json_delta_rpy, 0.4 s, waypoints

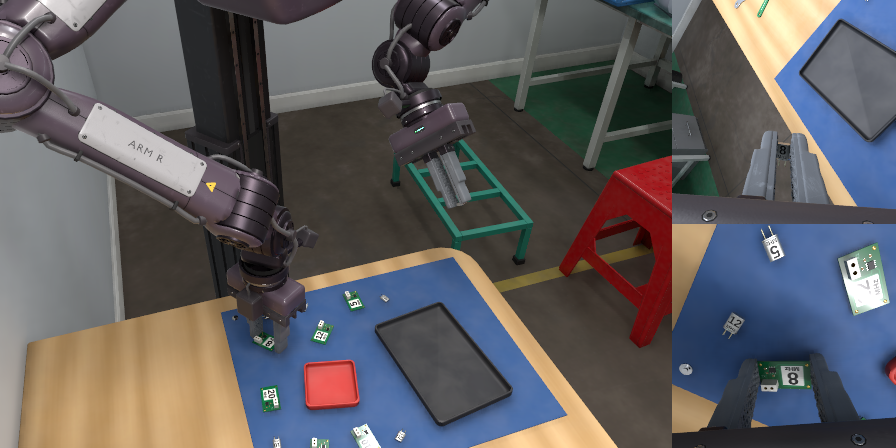R 238 -332 13, 0 -5 -100, 100 -4 0, 39. L 421 -109 216, 66 -32 -68, -74 -15 -66, 10. Base. Camera 653 -763 715, -43 64 -63, 83 56 0

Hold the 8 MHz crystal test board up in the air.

{"right": {"position": {"x": -0.5, "y": -0.1, "z": -0.5}, "rotation": {"roll": -0.2, "pitch": 0.1, "yaw": -0.2}, "grip": 0.30}, "left": {"position": {"x": 4.3, "y": -1.3, "z": 19.2}, "rotation": {"roll": 4.4, "pitch": -5.4, "yaw": -8.0}, "grip": 0.07}, "base": {"forward": 0.0, "left": -0.5, "turn_left": 0.0}}
